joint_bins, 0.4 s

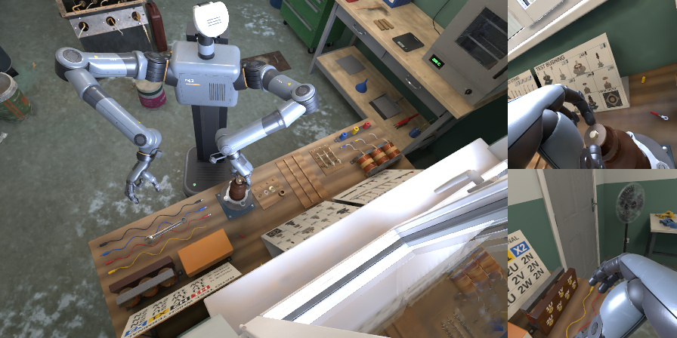R joints 110 82 -112 123 -131 63 -29, 578 -214 324, 55 34 -76, 52 -86 0, 72, tips 17 2 124, 28 91 125, 6 91 124, -13 40 66. L joints 105 62 -104 119 -110 89 -43, 480 160 263, 11 -1 -99, -54 -84 -5, 14, tips 17 -24 107, 26 -67 109, 6 -44 68, -13 -42 60. Torso joints 743. Base. Camera 987 66 1344, -46 13 -88, 4 99 12

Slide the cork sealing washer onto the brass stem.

128 128 128 128 128 128 128 191 128 128 128 128 128 128 128 128 128 128 128 128 126 127 127 127 125 126 129 29 128 128 128 128 128 128 128 128 128 128 128 128 128 128 128 128
